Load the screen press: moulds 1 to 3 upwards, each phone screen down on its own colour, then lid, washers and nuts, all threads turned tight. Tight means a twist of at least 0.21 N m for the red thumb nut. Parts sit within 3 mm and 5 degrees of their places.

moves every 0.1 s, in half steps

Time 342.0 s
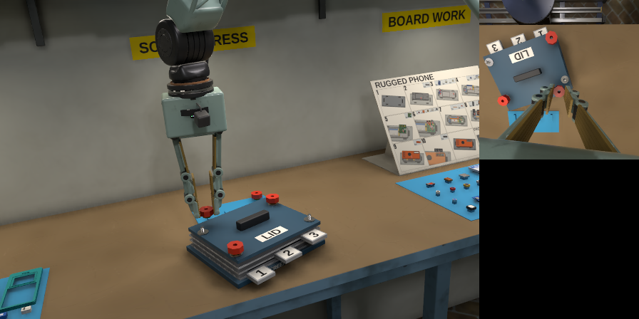C519 R471588455500600501403501476028e525424387

R487500456497440500500
R490506470497460500500
R494506483497476500500
R499506493499488501500
R500504497
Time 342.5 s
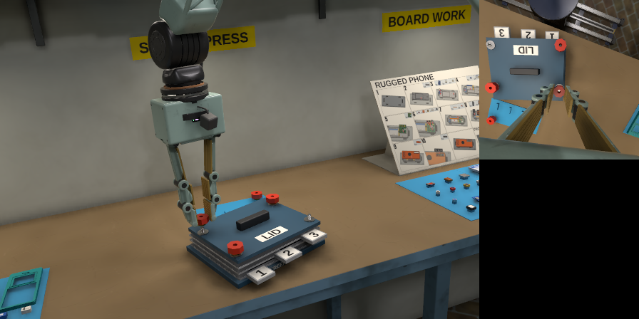C519 R469589449500600500413500450028e523423384

hold
R500502500
hold
R500500500
hold
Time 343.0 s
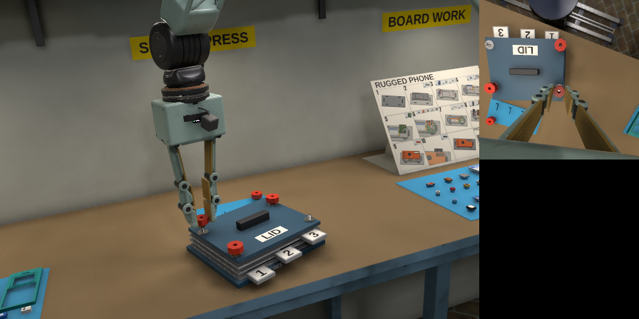C519 R469590449500600500413500450028e523423384

hold
hold
R500504500500504500500
R500506500500508500500
R499510499
R499510499
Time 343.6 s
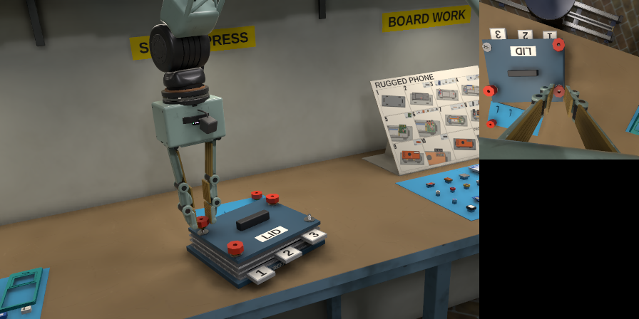C519 R469591449500600500412500453028e523423384

R500512500
R500508500
R500504500
hold
hold
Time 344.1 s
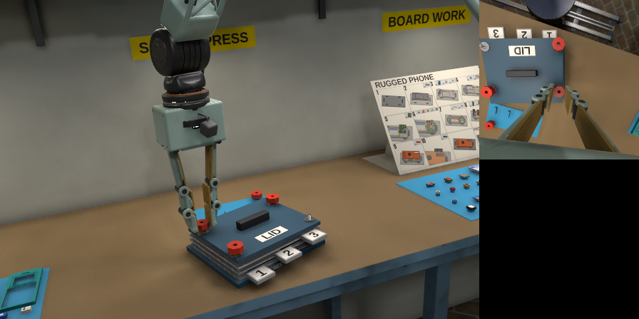C519 R469592449500600500412500453028e522424385

R500502500500534500508
R500502500500570500500
R500502500500588500500
R500502500500588500500
R500502500500588500500
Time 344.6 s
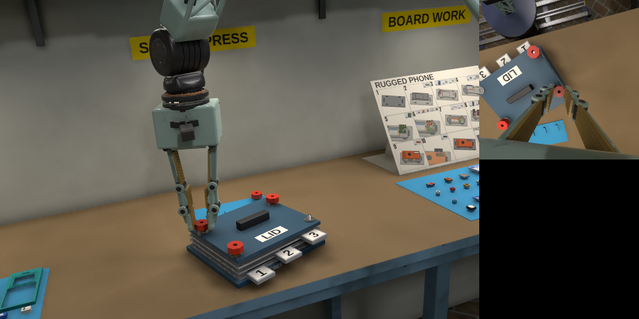C519 R469592449500600500401500514029e522424385

R501502501500586500500
R501502501500586500500
R501502501500588500500
R501502501500588500500
R501502501500588500500
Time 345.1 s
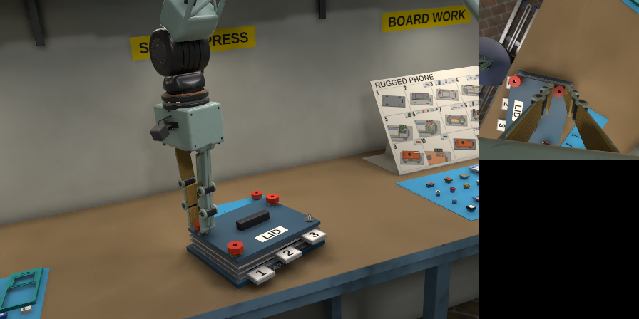C519 R469592449500600500440500580029e522424385

R501502501500588500500
R501502501500586500500
R501502501500586500500
R501502501500586500500
R503502500500588500500
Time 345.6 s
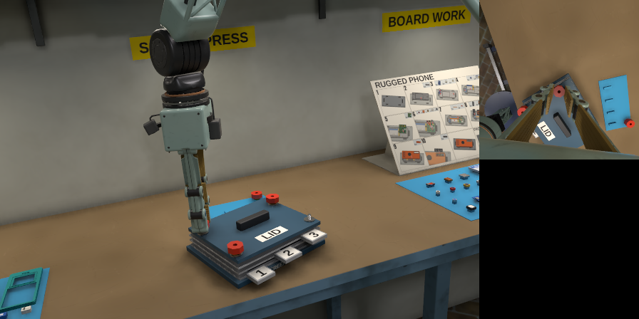C519 R469592449500600500513500599029e522424385

R503502500500588500500
R503502500499588499500
R503502500499586499500
R503502500499586499500
R503502500500588500500
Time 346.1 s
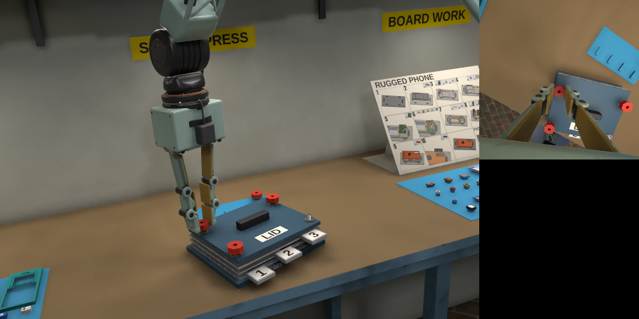C519 R469593449500600500579500561029e522424385

R503502500500588500500
R503502500500588500500
R503502500500586500500
R503502500500586500500
R501502499500588500500
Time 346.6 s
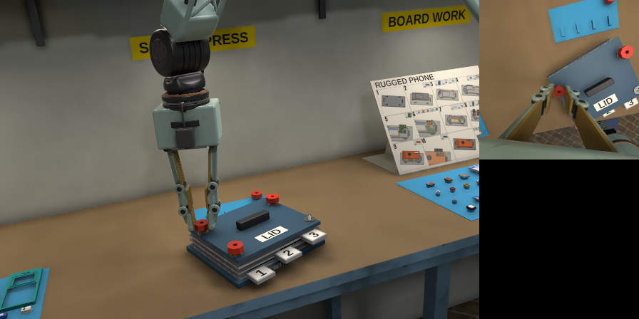C519 R469593449500600501599500488029e522424385

R501502499500588500500
R501502499500588500500
R501502499499586501500
R501502499499586501500
R501502499500586500500
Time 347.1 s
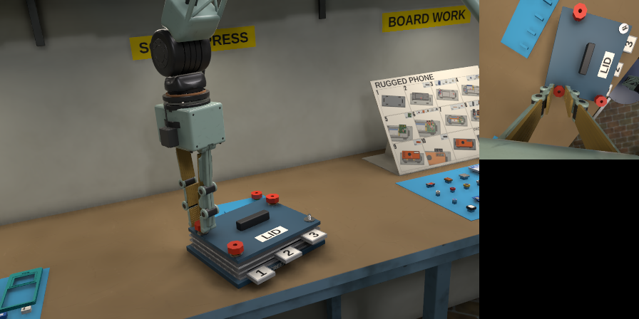C519 R469593449500600500562501421029e522424385

R501500499499588499500
R501500499499588499500
R501502499499586501500
R501502499500586500500
R501502499500586500500
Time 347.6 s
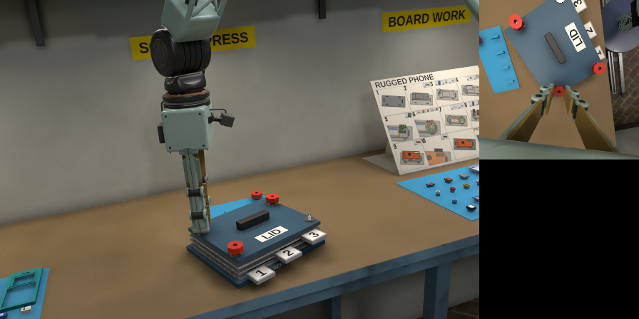C519 R469593449500600500488500401029e522424385

R500502500499588499500
R500502500500588500500
R500502500500568500500
R500500500500534500500
hold
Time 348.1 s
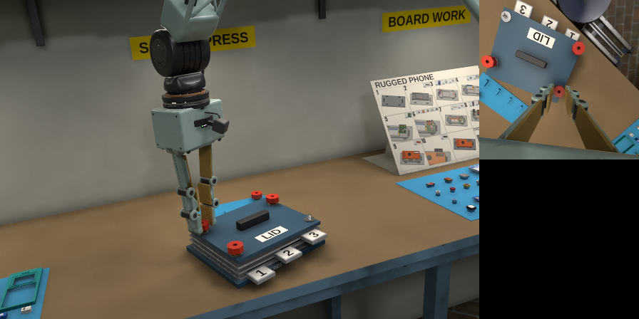C519 R469593449500600500438500421029e522424385

hold
R500502500500500500510
R500502500500500500508
hold
hold
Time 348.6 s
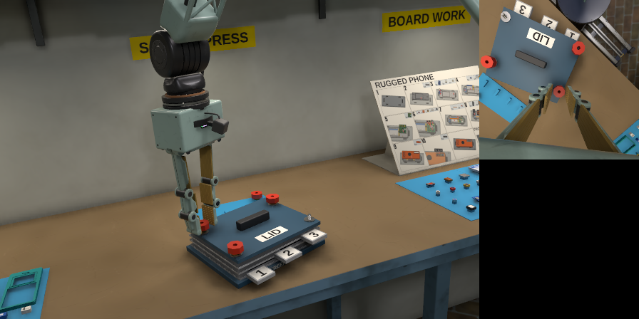C519 R469593449500600500438500421037e522424386

R500498500500494500500
R500498500500466500500
R500500500500436500500
R500500500500418500500
R500500500500416500500
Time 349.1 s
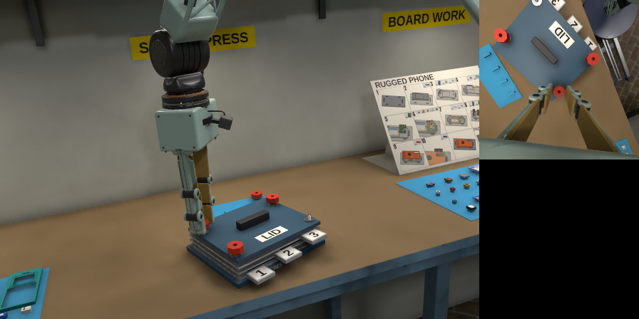C519 R469593449500600500479500402037e522424385

R500500500500416500500
R500500500500416500500
R500500500500416500500
R500500500500416500500
R500500500500416500500
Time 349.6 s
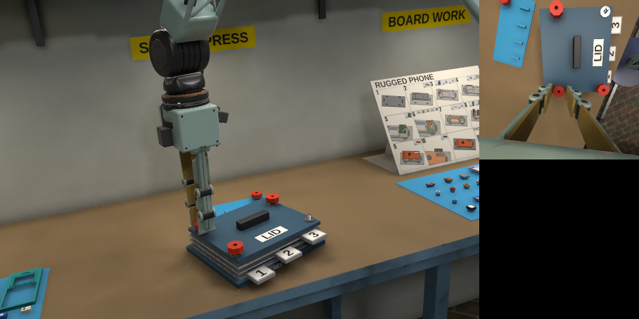C519 R469593449500600500552500415037e522424385

R500500500500416500500
R500500500500416500500
R500500500500418500500
R500500500500416500500
R500500500500416500500
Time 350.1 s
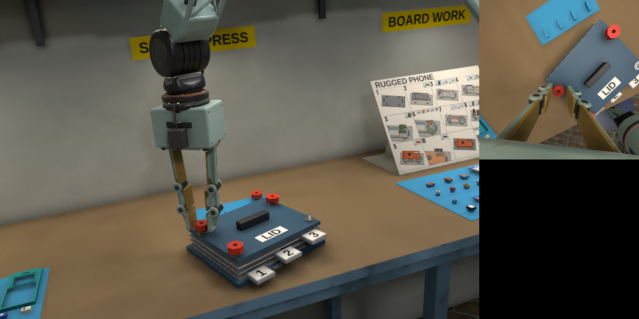C519 R469593449500600500596500473037e522424385

R500500500500416500500
R500500500500416500500
R501500501500418500500
R499500501500416500500
R500500500500416500500
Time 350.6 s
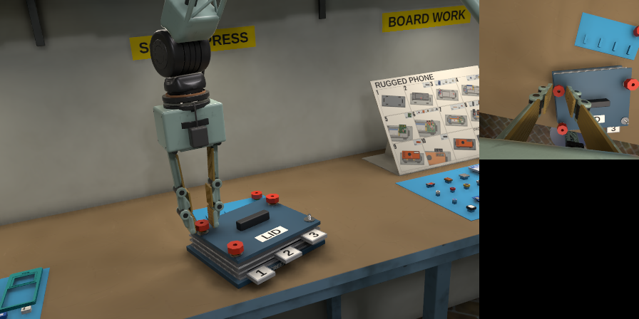C519 R469593449500600500588500547037e522424385

R500500500500416500500
R500500500500416500500
R500500500500416500500
R500500500500416500500
R500500500500418500500
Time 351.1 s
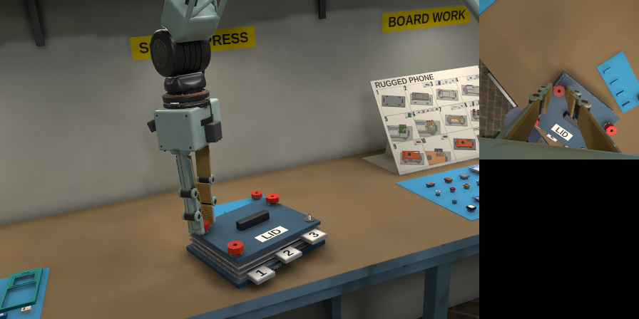C519 R469593449500600500532500595037e522424385

R500500500500418500500
R500500500500416500500
R500500500500416500500
R500500500500416500500
R500500500500416500500
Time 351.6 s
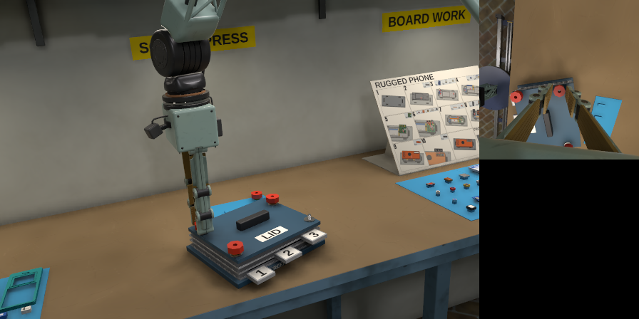C519 R469593449500600500459500591037e522424385

R500500500500416500500
R500500500500416500500
R500500500500418500500
R500500500500416500500
R500500500500416500500
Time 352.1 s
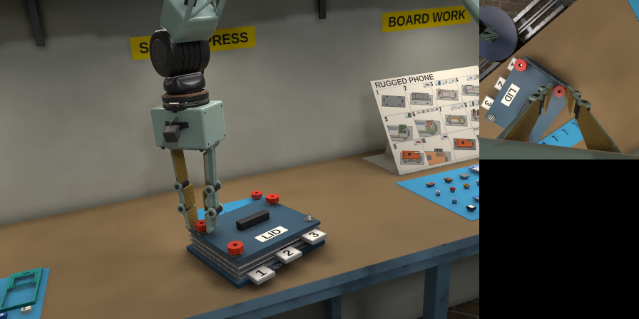C519 R469593449500600500407500538037e522424386

R500500500500416500500
R500500500500418500489
R500500500500438500500
R500500500500470500500
hold
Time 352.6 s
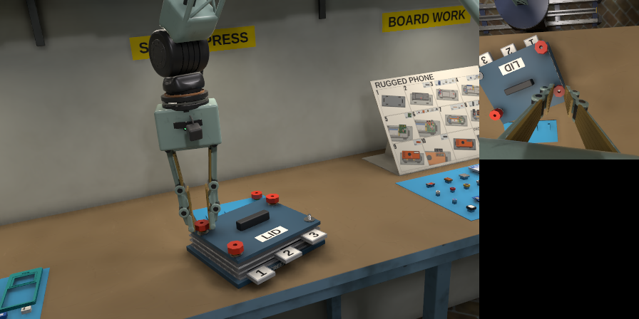C519 R469593449500600500401500488029e522424385

hold
R501500499500522500500
R501500499500554500500
R501500499500576500500
R503500500500584500500
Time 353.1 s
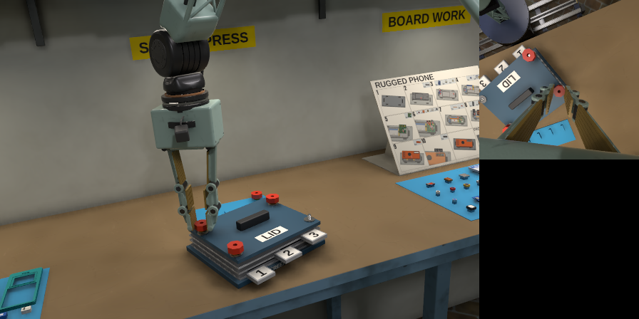C519 R469593449500600500403500526029e522424385

R503500500500586500500
R501500499500586500500
R501500499500586500500
R501500499500586500500
R503500500500586500500
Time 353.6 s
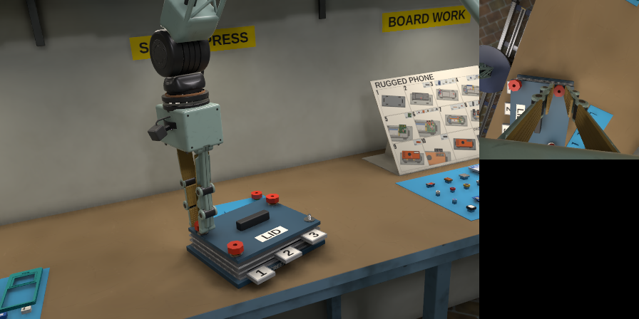C519 R469593449500600500448500585029e522424385

R503500500500586500500
R503500500500586500500
R501500499500586500500
R501500499500586500500
R501500499500584500500
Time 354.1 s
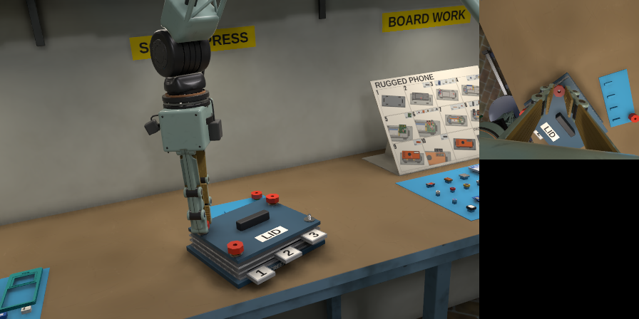C519 R469593449500600500521500598029e522424385

R503500500499584499500
R503500500499586499500
R503500500500586500500
R501500499500586500500
R501500499500584500500
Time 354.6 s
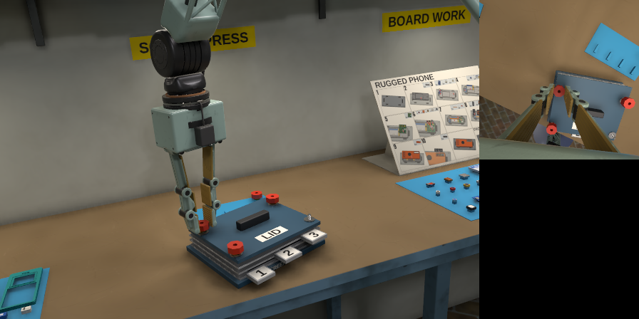C519 R469593449500600500582500557029e522424385

R501500499499584499500
R503500500499586499500
R503500500499586499500
R503500500500586500500
R501500499500586500500
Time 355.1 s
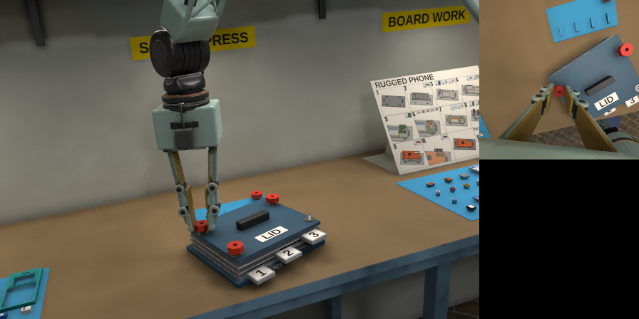C519 R469593449500600500599500485029e522424385

R501500499500586500500
R501500499500584500500
R503500500500584500500
R503500500500586500500
R503500500500586500500
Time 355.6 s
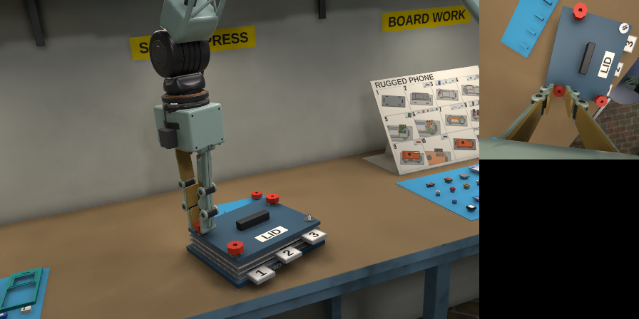C519 R469593449500600501562500421029e522424385

R501500499500586500500
R501500499500584500500
R503500500500584500500
R503500500500586500500
R503500500500586500500
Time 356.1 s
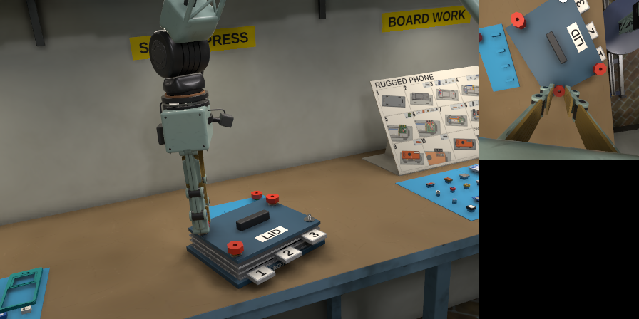C519 R469593449500600500491500400029e522424385

R501500499500586500500
R503500500500586500500
R503500500500576500500
R503500500500544500500
R501500499500516500500
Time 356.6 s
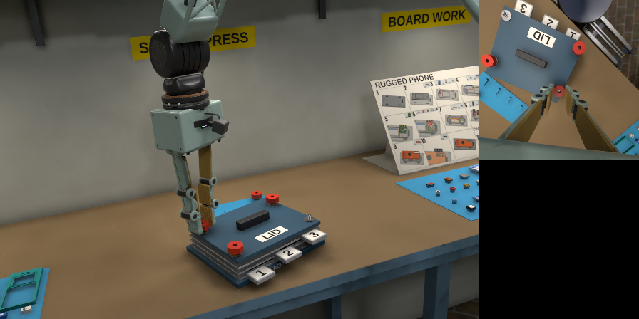C519 R469593449500600501439500421029e522424385

hold
hold
R503500500499500499508
hold
hold
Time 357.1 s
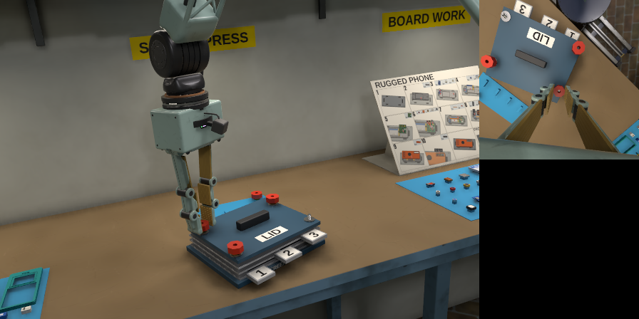C519 R469593449500600500438500421033e522424385

R501500499500500500500
hold
hold
R499500501500490500500
R499500501500460500500
R500500500500432500500
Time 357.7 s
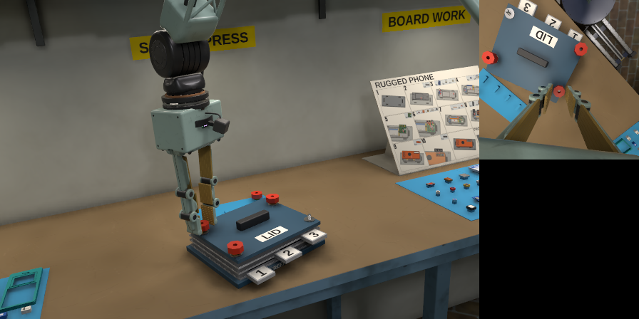C519 R469593449500600500448500415037e522424385

R500500500500418500500
R500500500500416500500
R500500500500416500500
R500500500500416500500
R500500500500416500500
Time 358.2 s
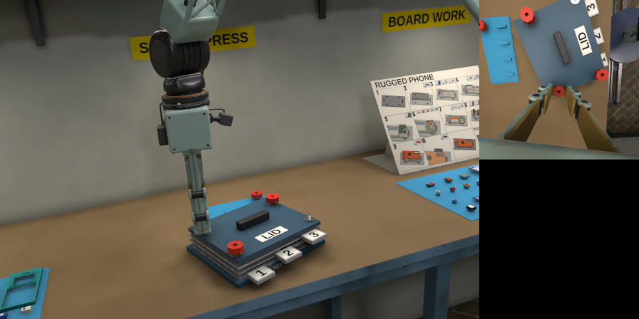C519 R469593449500600500519500402037e522424385

R500500500500416500500
R500500500500416500500
R500500500500416500500
R500500500500416500500
R500500500500416500500
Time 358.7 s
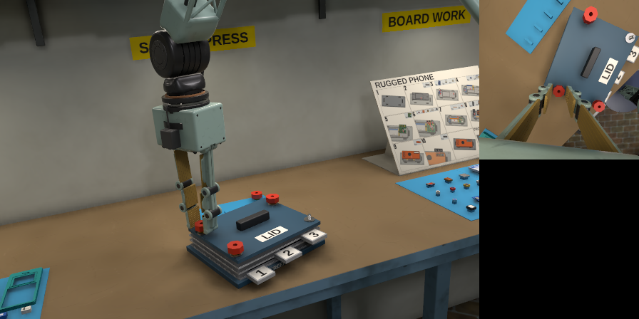C519 R469593449500600500581500442037e522424385

R501500501500416500500
R501500501500416500500
R500500500500416500500
R500500500500416500500
R500500500500416500500
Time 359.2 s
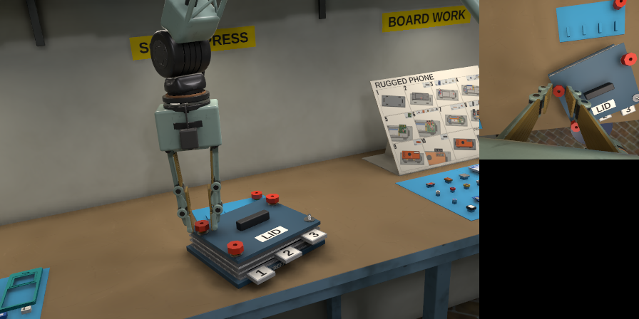C519 R469593449500600500599500514037e522424385

R500500500500416500500
R500500500500418500500
R500500500500416500500
R500500500500416500500
R500500500500416500500
